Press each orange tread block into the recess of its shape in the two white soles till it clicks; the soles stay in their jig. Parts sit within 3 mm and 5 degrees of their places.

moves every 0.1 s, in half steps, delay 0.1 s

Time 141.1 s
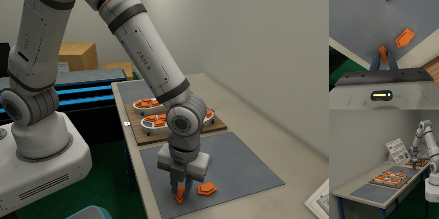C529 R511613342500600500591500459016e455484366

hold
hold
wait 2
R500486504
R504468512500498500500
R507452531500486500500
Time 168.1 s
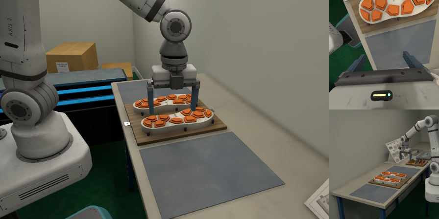C529 R506576382500600500599500516110e425471386

hold
R500500500
hold
hold
hold
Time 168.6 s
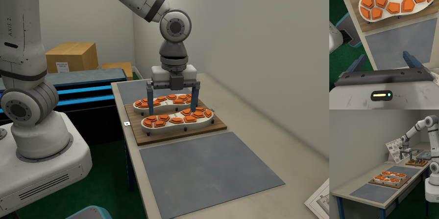C529 R506576381500600500599500516110e425471385

hold
hold
hold
hold
hold
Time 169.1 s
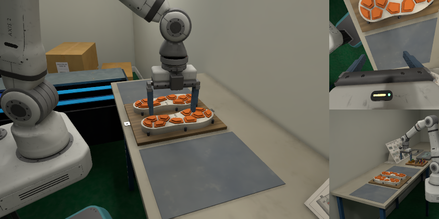C529 R506576381500600499599500516110e425471385

done
